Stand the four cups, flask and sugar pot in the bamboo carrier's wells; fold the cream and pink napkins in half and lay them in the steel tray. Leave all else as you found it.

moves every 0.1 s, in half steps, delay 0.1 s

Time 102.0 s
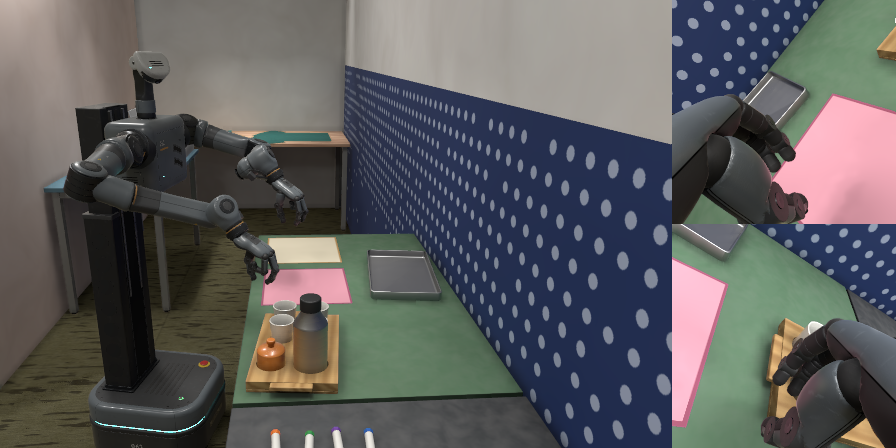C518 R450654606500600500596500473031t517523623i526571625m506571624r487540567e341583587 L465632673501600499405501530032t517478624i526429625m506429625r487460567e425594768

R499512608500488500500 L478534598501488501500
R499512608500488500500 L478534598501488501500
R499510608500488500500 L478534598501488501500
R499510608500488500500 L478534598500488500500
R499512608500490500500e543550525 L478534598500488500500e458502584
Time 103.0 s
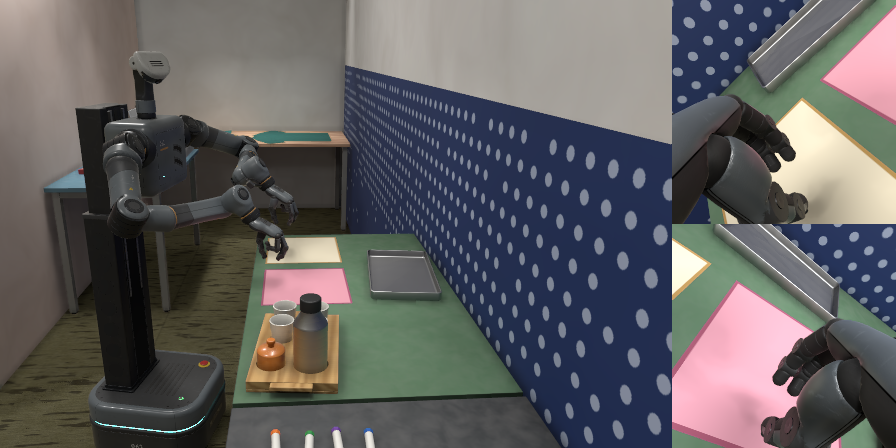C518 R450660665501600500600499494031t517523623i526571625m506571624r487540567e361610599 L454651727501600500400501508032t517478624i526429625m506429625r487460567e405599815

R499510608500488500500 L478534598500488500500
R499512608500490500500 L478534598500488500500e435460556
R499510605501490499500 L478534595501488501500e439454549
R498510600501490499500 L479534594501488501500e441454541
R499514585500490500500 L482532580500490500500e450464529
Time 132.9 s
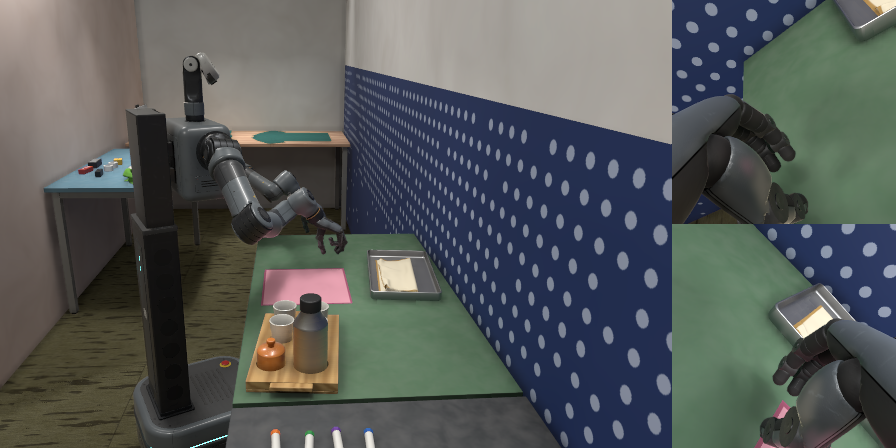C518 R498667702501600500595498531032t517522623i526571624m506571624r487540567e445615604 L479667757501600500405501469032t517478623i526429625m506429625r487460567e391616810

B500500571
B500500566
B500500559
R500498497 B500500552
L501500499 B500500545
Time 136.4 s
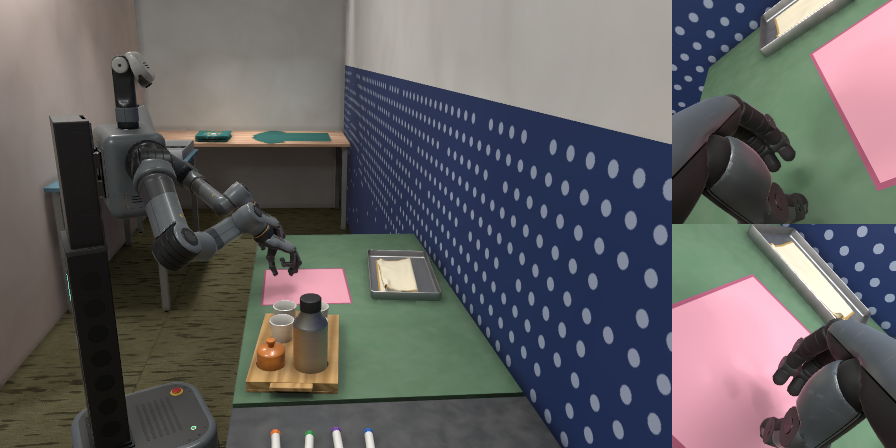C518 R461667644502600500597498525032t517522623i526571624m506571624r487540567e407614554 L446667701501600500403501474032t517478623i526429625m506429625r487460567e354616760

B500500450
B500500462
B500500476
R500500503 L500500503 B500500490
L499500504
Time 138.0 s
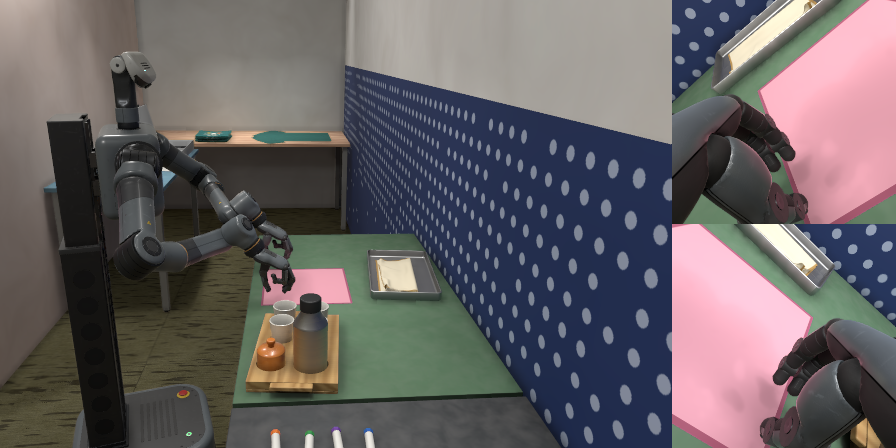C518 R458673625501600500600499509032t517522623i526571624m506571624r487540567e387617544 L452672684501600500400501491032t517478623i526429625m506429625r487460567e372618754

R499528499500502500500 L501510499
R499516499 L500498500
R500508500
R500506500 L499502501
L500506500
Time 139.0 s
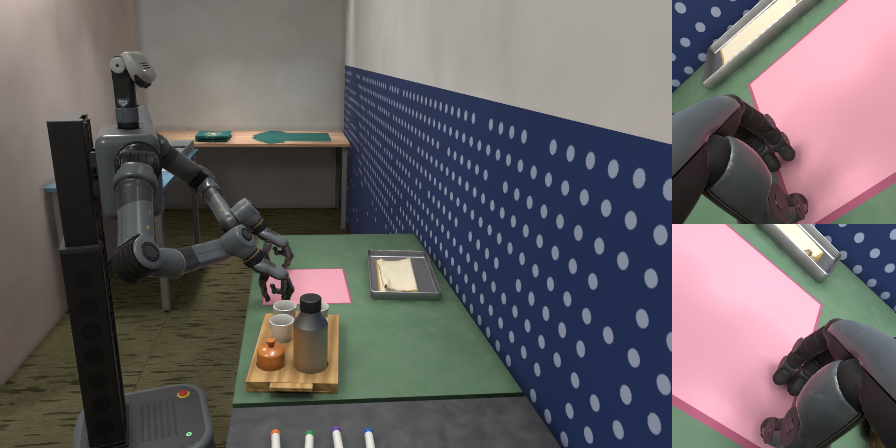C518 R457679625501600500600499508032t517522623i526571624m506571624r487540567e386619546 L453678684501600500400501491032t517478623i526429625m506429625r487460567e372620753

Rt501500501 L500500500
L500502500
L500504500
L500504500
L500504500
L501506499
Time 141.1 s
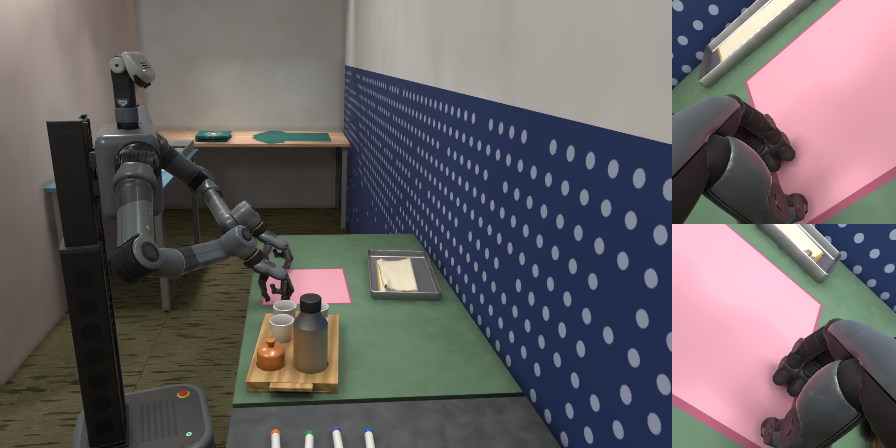C518 R457679625501600500600499508030t516523623i526570624m506569624r487540566e386620546 L453680684501600500400501491032t517478623i526429625m506429625r487460567e371620752

Rt500499501i500502500m500503501r500500502
R500504500t500496501 L499506501
R493502499t500494502i500504501 L493506502t500499501
R483504497t500493501i500501500 L484506499
R473504496t500492501 L473506499
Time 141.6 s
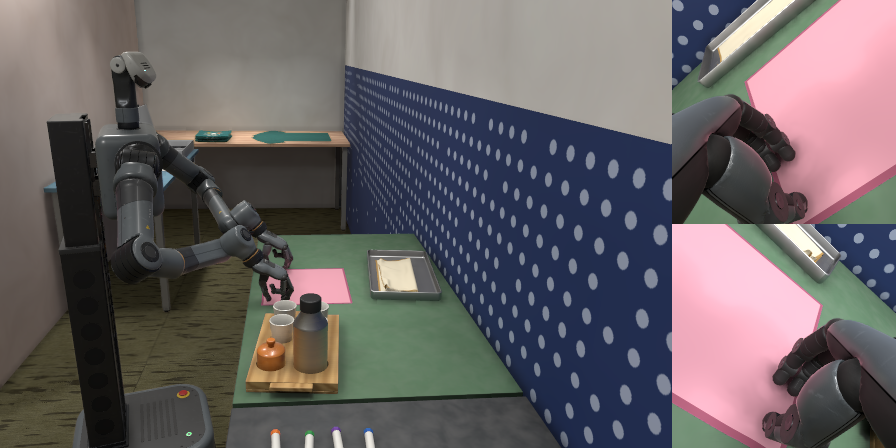C518 R457679625502600500600498508027t517527623i526572625m506571625r487540567e385620545 L452680684501600500400501491030t517476623i526429625m506428625r487460567e371621753

R463504495t499491501 L463506498t500504501
R457504495t499491501 L456506497
R455504495t499490501 L453506497t499508501
R456504494 L453506497t499509501
R459504494t499491501 L459504497t499510501e482500510
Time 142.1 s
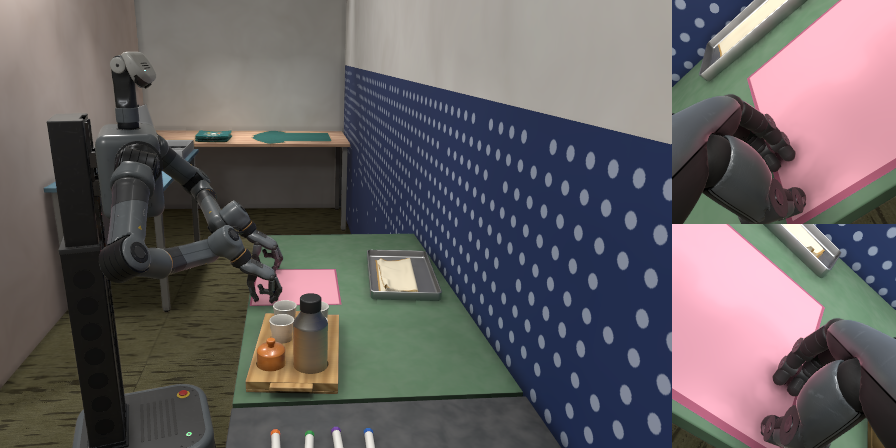C518 R447679624502600500600498508031t517524623i526571624m506571625r487540567e379618543 L443680683502600500400502491028t517473623i526429625m506429625r487460567e366622755

R465504496 L465504496
R474504498 L474506498t499508500
R486504497t500501500 L486504500t500503500
Rt501505499 L494504500t500497499
Rt501506499m500497499 Lt501494499i500501500m500502499
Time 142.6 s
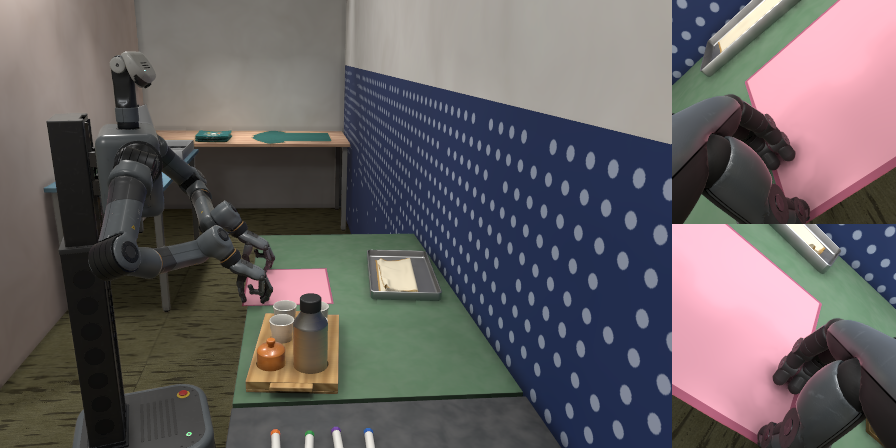C518 R441679623502600500600498508038t516517624i526571624m506574625r487540567e374617542 L436680683502600500400502492038t516482624i526429625m506426625r487460567e362622757

Rm500496499 Lt501490499i500503500m500504499r500500498
Rt500502500m500496499 Lt500499500i500501500m500501500r500499500
Rm500496500 Lt500497500i500503500m500503500r500500499
Rm500497500 Lt500503500i500499500m500500501r500500501
Rm500500501 Li500500499
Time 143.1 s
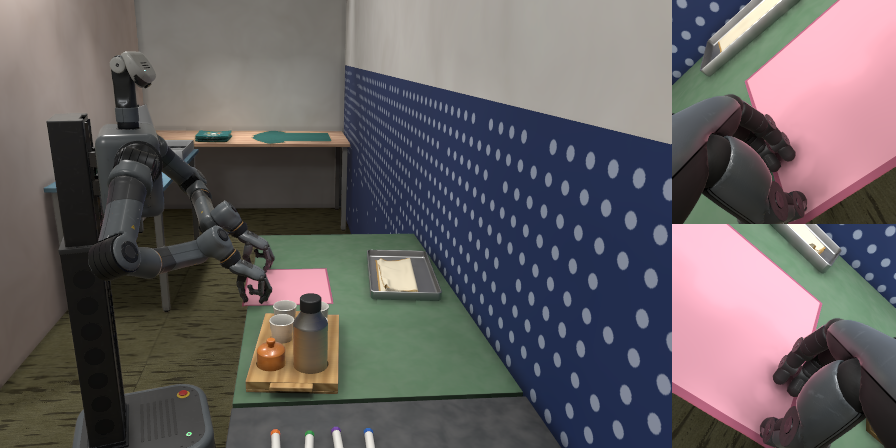C518 R441679623502600500600498508032t517522623i526572624m506570624r487540567e374617542 L436680683502600500400502491030t517475623i526429625m506430624r487460566e362622757

R496500499500500494500m500501500 L494500500500500494500i500500499m500499500
R489494497501500479500e473494493 L487494499501500479500
R480492498502500466500m500501500e457492492 L479492499502500466500i500500501
R474496498502500463500e448496497 L473498499502500463500
R473506499504500465500 L473506496504500465500
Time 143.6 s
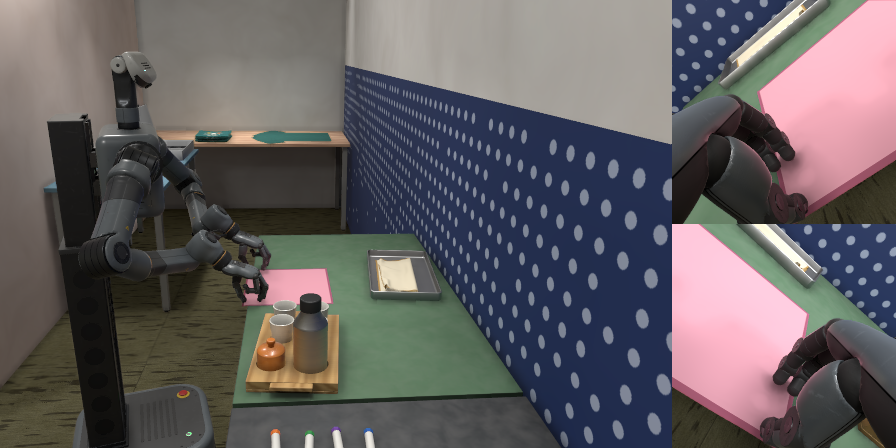C518 R439678623519598501598481508032t517522624i526571624m506571624r487540567e369616541 L434679683519598501402519492033t517478623i526429625m506429625r487460567e357624758

R477516498504500465500 L476516496504500465500
R483520497504498465500 L482520499502500463500e470516493
R487520499504498465500 L487520499502500463500e479514493
R492516500502500463500 L493516499504500465500e486516489
R497512500504500462500 L496514499504500465500e493516485
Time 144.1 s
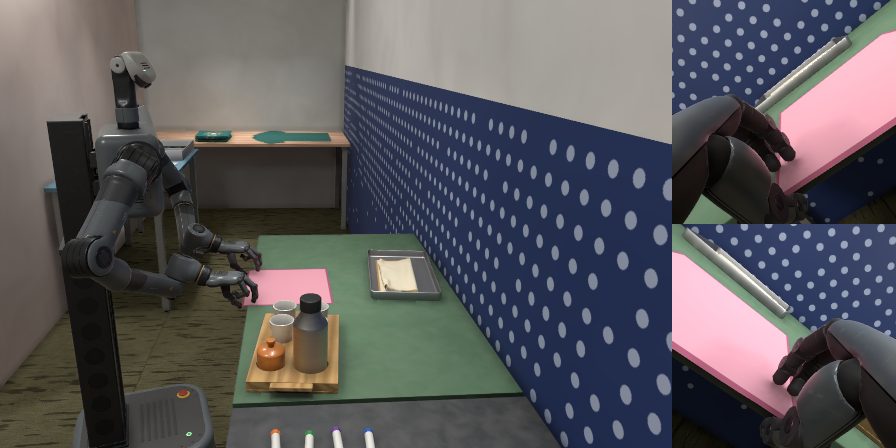C518 R435682622551586504586449507032t517522624i526571624m506571624r487540567e358617543 L430682682551586504414551493032t517478623i526429625m506429625r487460567e348628757

R500510500505500463500 L500512500502500463500e498514484
R500510500504500465500 L500510500502500463500e504514482
R501510501504500465500 L503510500504500465500
R504510501504500465500 L504512501504500465500
R504508501501498473500t500504500i500496500m500496500 L504508501502500472500t500496501i500504500m500504500
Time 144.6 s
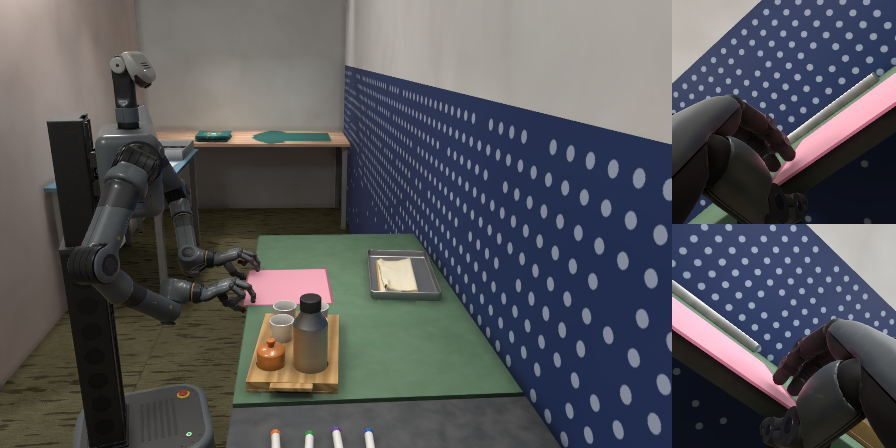C518 R436684623577563506563423505032t517522624i526571624m506571624r487540567e359624547 L431684682577564506437577495032t517478623i526429625m506429625r487460567e348633752

R504502501501498487500i500499500m500498500r500500499 L506500500t500497500i500503499m500502499r500500499
R503496500500500497500t500502500i500499500r500500499 L503496500t500499500i500503500m500502500r500499500
R499494499t500504500i500496500m500496500r500499500 L500494500t500496500i500504500m500504500r500500501
R497494500t500499500m500495500r500500501 L497494500t500496500i500502500m500501500r500500499
R497494500t500499500i500496500m500495500 L496496501t500492499i500504499m500503499r500500497
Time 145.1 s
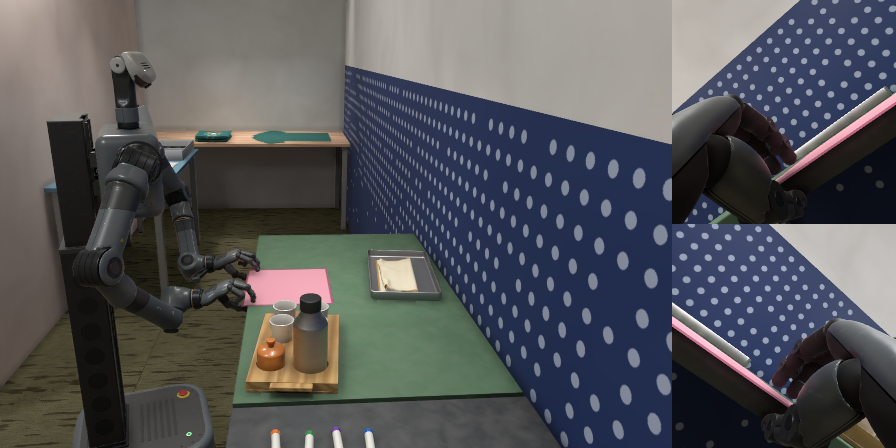C518 R436683623583556507556417505024t517526624i525567624m506567625r487540567e360626550 L431684682582556507444583495024t517474624i525434625m506433625r487460567e349634749

R496496499i500496500m500495500 L496496501t500493498i500503499m500503499
R496496499i500496500m500495500 L496494499t500494498i500503499m500504499r500500497
R497494500i500496500m500495500 L496494499t500497499i500502500m500502500r500500497
R497494500i500496500m500495500 L497494500t500498500m500501500r500500497
R497494500i500496500m500495500 L497496500t500497500i500502500m500501500r500500497
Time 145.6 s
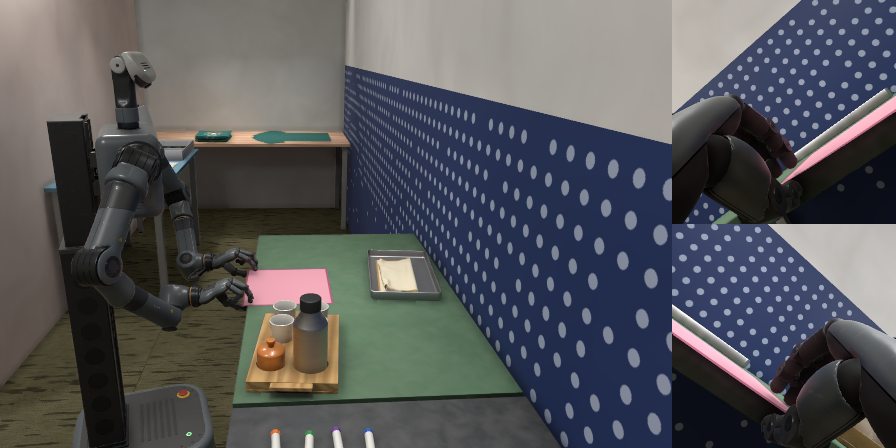C518 R435682623582556507556417505018t517525624i525561624m506559625r487540567e360625549 L430682682582556507444583495012t517466622i525438624m506437623r487459562e348634750

R497494500i500496500m500495500 L497496500t500502502i500502501m500503501r500500505
Ri500495500m500495500 L497496500t500501502i500503501
R499500499i500495500 Lt500500501i500503500m500503500r500500505
Ri500495500 Lt500496500i499506500m500505500
Rt500505499i500499499m500498499r500500499 Lt500495500
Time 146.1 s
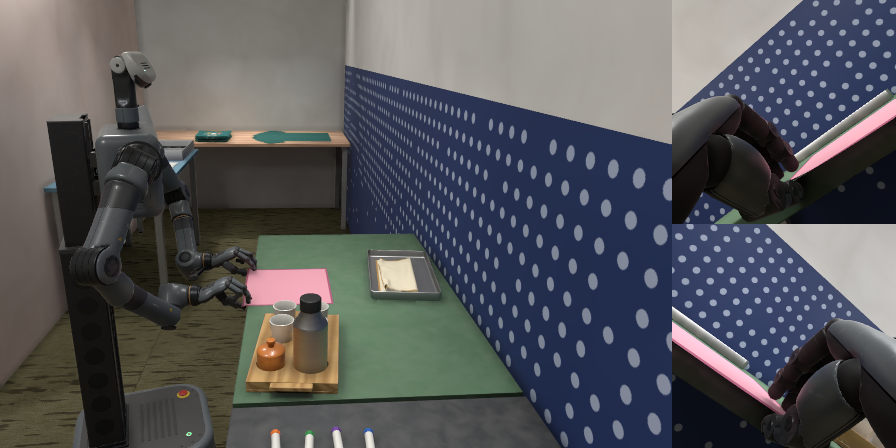C518 R435681622582556507556417505012t517525624i524554625m506552625r487540567e359625548 L430682682582556507444583495008t517466624i525442625m506440624r487460566e348634751

R500498500t501510498i500498498m500496498r500500497 L500498500i500505500m500504500
R500496500t500506500i500496500m500496500r500500499 L500496500t500496500i500504500m500505500
R500490500t500504501i500498501r500500501 L500490500t500495500i499506499m500505500
R501486501t499502501i500497500 L503486500t500498500i499506499m500505500
R503482500t500505500i500497499m500499500 L504482501t500500499m500505500
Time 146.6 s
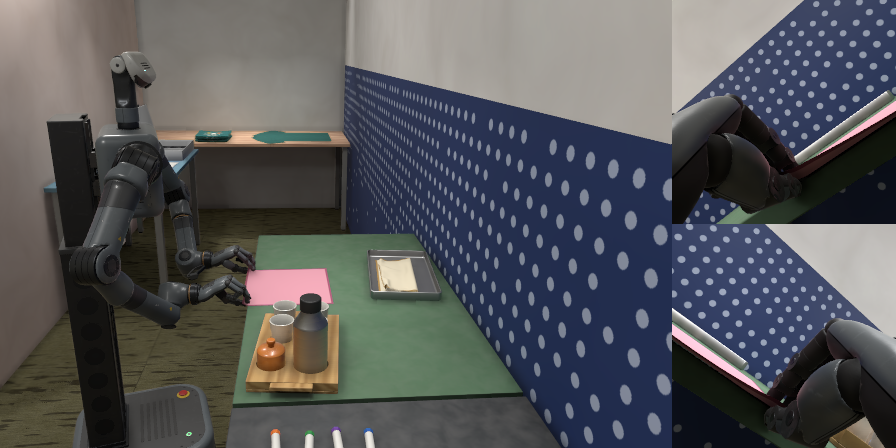C518 R435680622582556507556417505000t517532623i524550625m506548625r487540566e359624548 L430680682582557507444582495000t517461624i524447625m506448625r487460566e347633751

R504480501t500506500 L506480500t500495499i500503499m500501500
R504484501t500506500 L506484500t501489497i500504498m500502498r500500499
Rt500507499 Lt501485496i500505498m500503498r500500497
Rt500506499m500497499 L500498500t502484495i499507498m500504498
Rt501510497i500496499m500495498r500500498 Lm500504498r500500497
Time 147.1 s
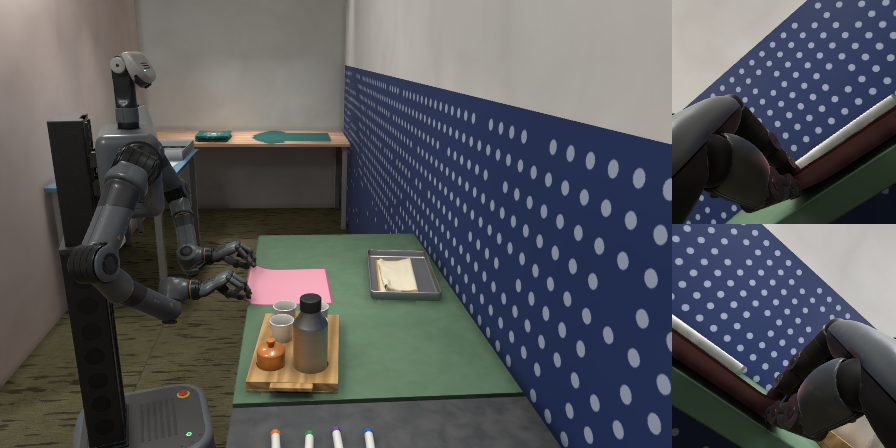C518 R435676623582556507556417505000t517535625i524550625m506549625r487540567e359623547 L431677682582557507444582495000t516462624i524450625m506450624r487460564e348632752

Rt501514496i499493498m500493497r500500497 Lr500500497
Rm500494496r500500497 Lr500500497
Rr500500497 Lr500500497
Rt501514495r500500497 Lr500500497
Rr500500497
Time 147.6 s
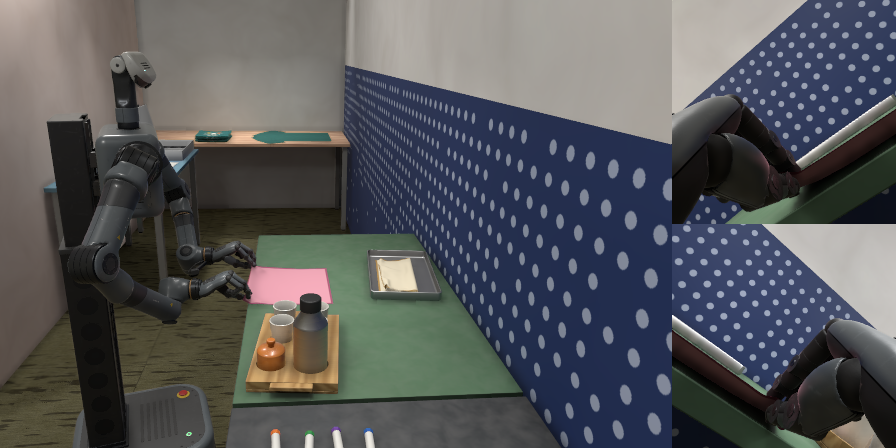C518 R436676623582556507556417505000t517535624i524551625m506547625r487540563e359623547 L431676682582556507444583495000t516460624i524449625m506450624r487459560e348632752

R503498500r500500497 L501498501r500499498
R510490501r500500497 L510492501
R520482502 L520484502r500499499
R531472502r500501498 L531472502r500499499
R542464502500500503500 L541462503500500503500r500499499e524486509
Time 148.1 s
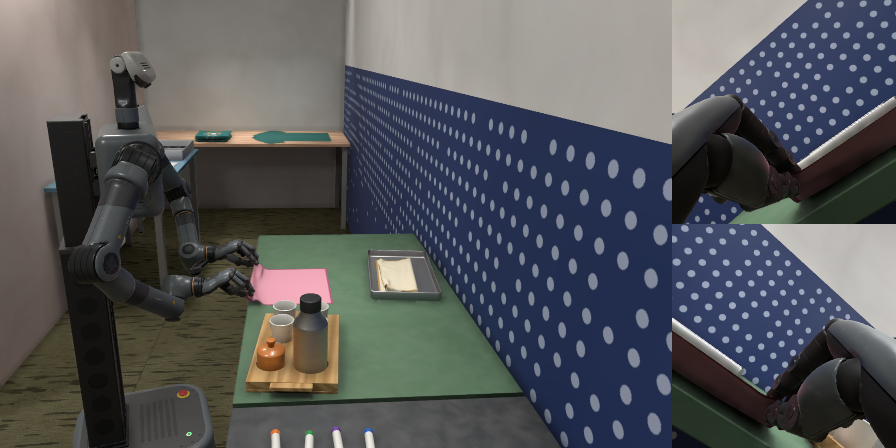C518 R439673623582556507556417505000t517535624i524551625m506547624r487541559e360623546 L434674682582557507444582495000t516460624i524449625m506450624r487458557e348632753

R550454503500500506500r500501499 L551454505500500506500r500499499
R555448506500500508500r500501499 L555448506500500508500
R561440506499500513500r500501499 L560442507500500511500
R562436504497500514500r500501499 L562436507499500513500
R562436504499500513500t501514496 L564434506497500514500e536474509
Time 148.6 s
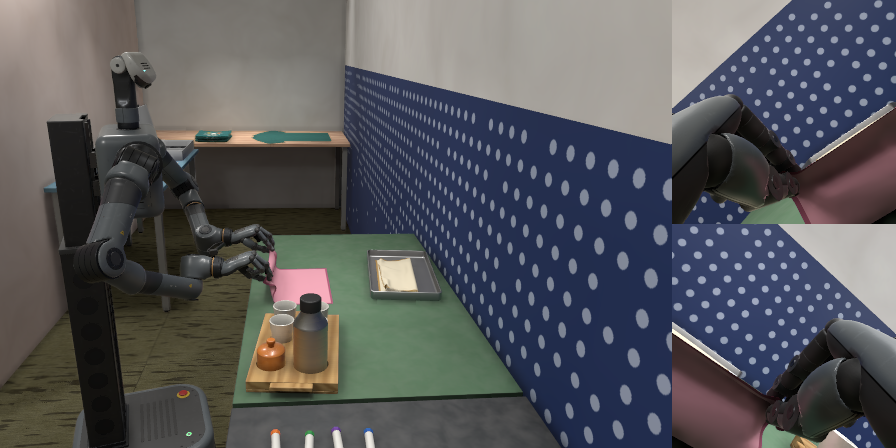C518 R453660624577563507563422505000t517535624i524551625m506547624r486542557e365620544 L448660684578563507438578495000t516460624i524449625m506450624r486457556e355628756

R564436506500500514500 L562436504499500516500e540472508
R564434506499500516500e540500499 L564436506499500516500e540472505
R561432506497500517500e548500502 L561434506497500517500e541472503
R557430507499502518500e558498503 L557430507499500518500e544466503
R553428509499502521500e567492506 L551428510499500521500e545460505
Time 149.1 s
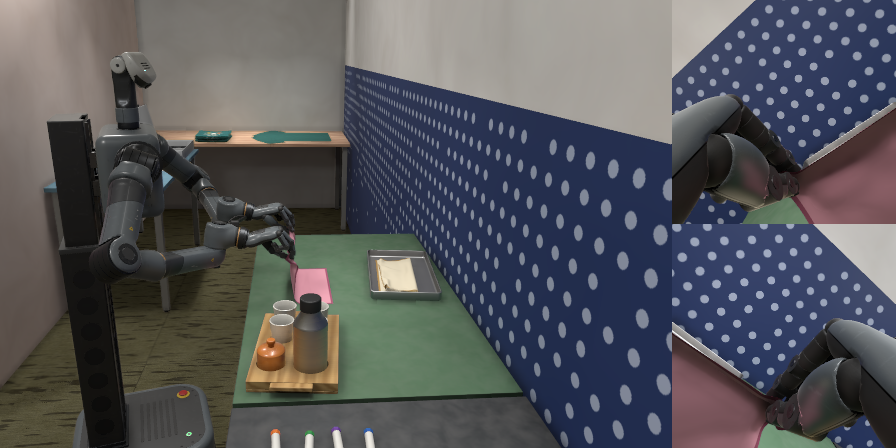C518 R470642626567574506574433507000t517536624i524551625m506547624r486543556e374619543 L465643685567574505426567493000t516460624i524448625m506450624r486457556e365620757

R550424512498500523500e577486507 L548424513498500523500e545452505
R546422513498500523500e584482511 L546422513498500523500e547448503
R543422513499500524500e587478517 L543422513499500524500e548444502
R540422516498500526500 L541422515498500526500e547442498
R536428521498500523500 L534430519498498523500e537444499
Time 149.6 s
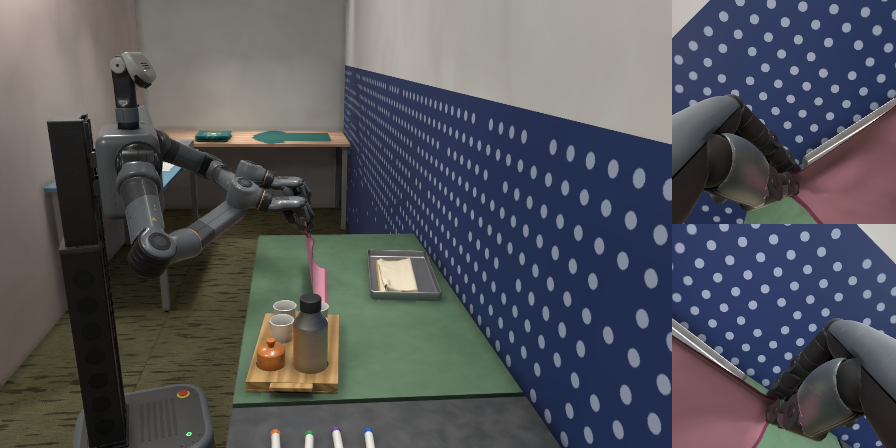C518 R482622629550587504586450507000t517536624i524551625m506547624r486543556e395615546 L477622688549587504413549493000t516460624i524448625m506450624r486457556e378607758

R526436528499498521500 L522440526498498520500
R513452541498494520500 L505452538497496517500t502487496
R502462555497492517500 L487462551497492517500
R493474568499490513500 L473476566497488514500
R486480578497488511500 L462482574499488513500
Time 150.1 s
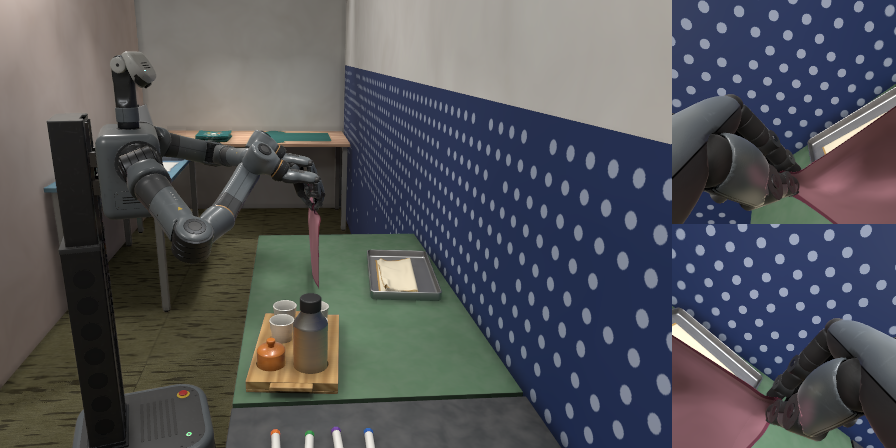C518 R487608639533594504594467512000t517536624i524551625m506547624r486543556e416610556 L479609698533594504406533488000t516459624i524448625m506450624r486457556e383595760

R482482582497486511500 L459484577499488513500e455478540
R482484577497488511500 L460484573497488511500e455476538
R484488568499490510500 L464488563499488510500
R488490555500492508500 L471490550500492508500
R491492541500492506500 L478492537499494507500
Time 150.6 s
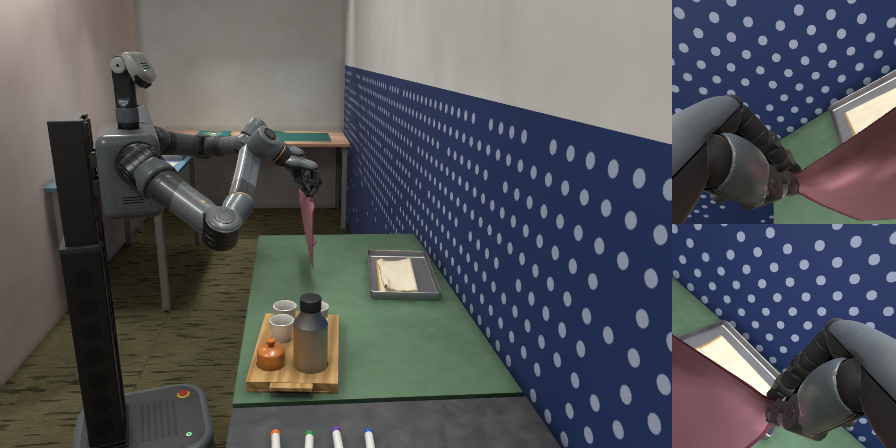C518 R482604660523597505594477523000t517536624i524551625m506547624r486543556e431608573 L468605718523597505406523477000t516459624i524448625m506450624r486457556e371590770

R493494527501494504500 L486494526500496506500
R496496513 L493496513
hold
L500500500500498500500
hold
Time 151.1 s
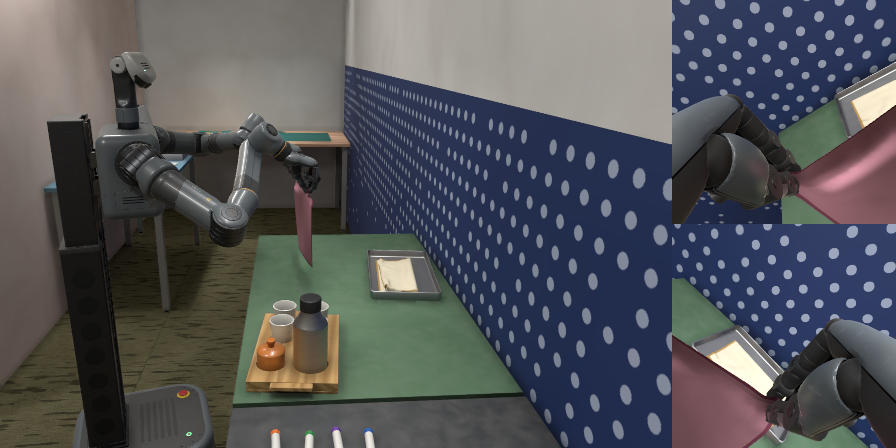C518 R481603665520598506594479526000t517536624i524551625m506547624r486543556e434608579 L466604722520598505405520475000t516459624i524448625m506450624r486457556e367589772

L500500500
hold
B501500501
B505500508
B514500522
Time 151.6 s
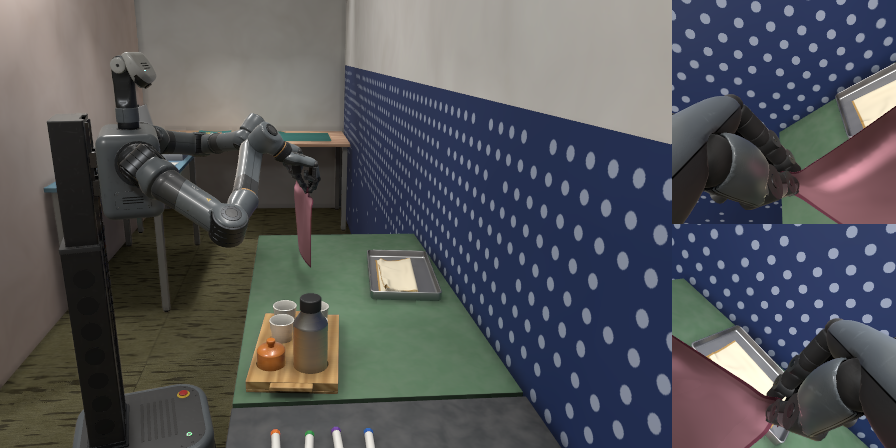C518 R481603665520598506594479526000t517536624i524551625m506547624r486543556e434608578 L466604723520598505406521474000t516459624i524448625m506450624r486457556e368589772

R501502504 B524501538
L504504507 B532502552
R506504511 L504506510 B539502562
R502502507497500500500 B544503567
L499500504 B546503570
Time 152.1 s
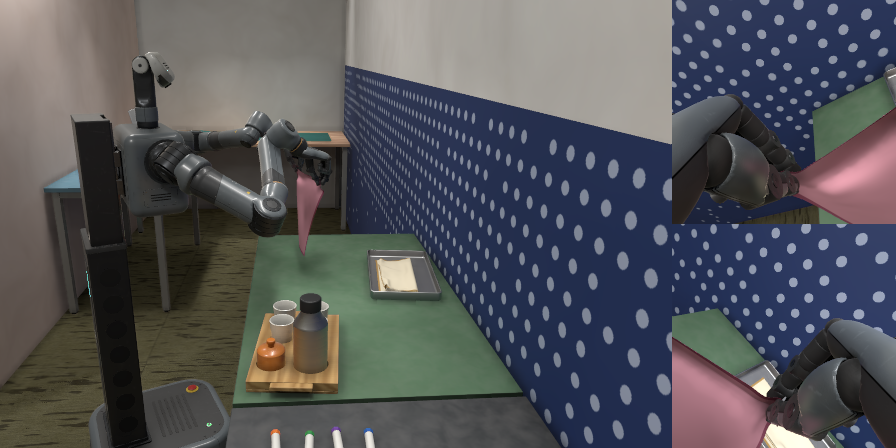C518 R491603697519598509588479542000t517536624i524551625m506547624r486543556e456608600 L465604751519598509412520458000t516459624i524448626m506450624r486457556e361589781

B546503570
R499498501 B543503565
Re503494497 B539502559
L497498497 B533502549
R497496494 B525501537
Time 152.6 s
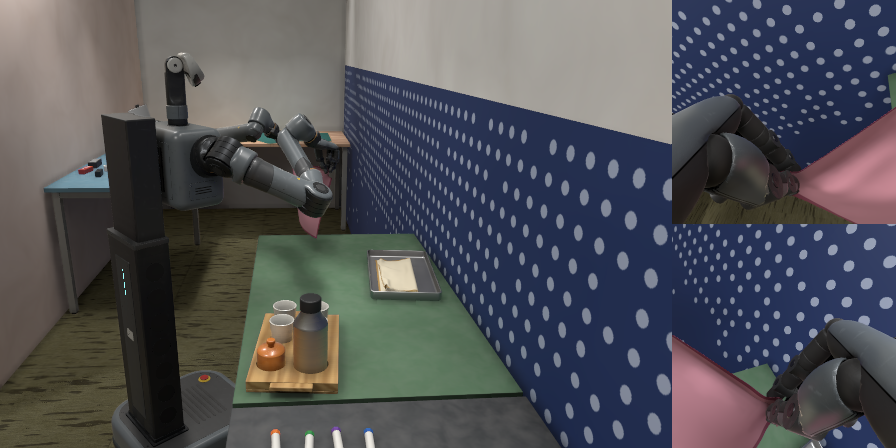C518 R495604746516598512575480563000t517537624i524551625m506547624r486543556e486607644 L457604792516598513425520437000t516459624i524447626m506450624r486457556e347589795

B515501523
R500496492 L498496493
L500496492 B500501494
L500496492 B499501481
B500501470
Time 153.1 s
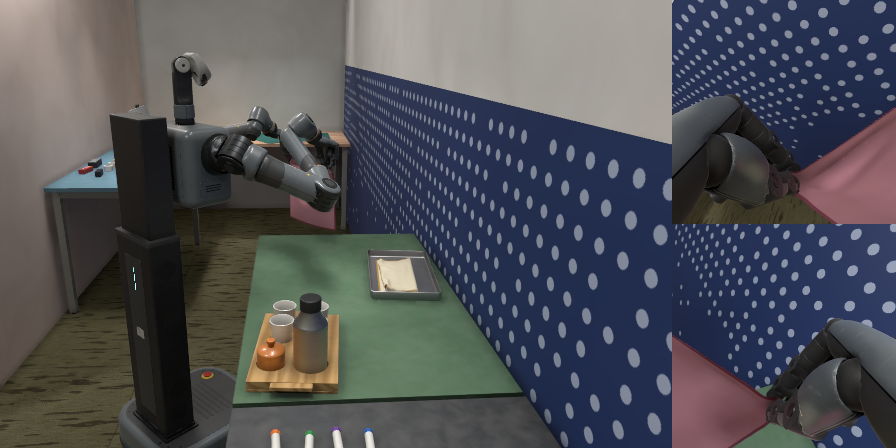C518 R494603755516598513572479566000t517537624i524551625m506547624r486543556e493607657 L455604799515598514428521434000t516459624i524447626m506450624r486457556e344589798

R504502499 L506502500 B500501459
B500501450
B500501441
L500496494 B500501434
L500498497500502500500 B500501428
